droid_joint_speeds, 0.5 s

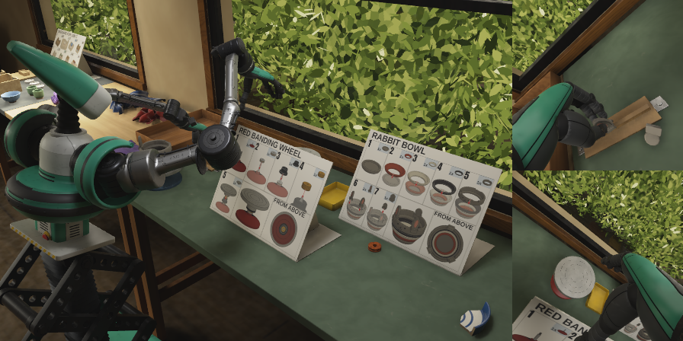R joints 121 55 -71 89 -104 95 -143, 581 -290 1152, 1 0 -100, 99 -12 1, 96, tips 15 -22 117, 21 117 119, 4 116 119, -13 117 115, -29 114 95. L joints 118 30 -116 88 70 -51 63, 647 88 862, 1 1 -100, -99 11 -1, 3, tips 15 -38 124, 24 -56 125, 6 -55 125, -10 -40 61, -21 -40 55. Torso joints 178. Base. Camera -593 -1348 1713, 65 61 -45, 66 -75 -6

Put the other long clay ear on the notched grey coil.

[0.00, 0.00, 0.00, 0.00, 0.00, 0.00, 0.00, 0.00, 0.000, 0.000, 0.000, 0.000, 0.000, 0.000, 0.000, 0.000, 0.000, 0.000, 0.000, 0.000, 0.000, 0.000, 0.000, 0.10, 0.01, 0.00, 0.02, 0.11, -0.04, -0.05, 1.00, 0.000, 0.000, 0.000, 0.000, 0.000, 0.000, 0.000, 0.000, 0.000, 0.000, -0.002, -0.008, -0.001, -0.001, -0.005, -0.001, 0.000, 0.000, 0.000]
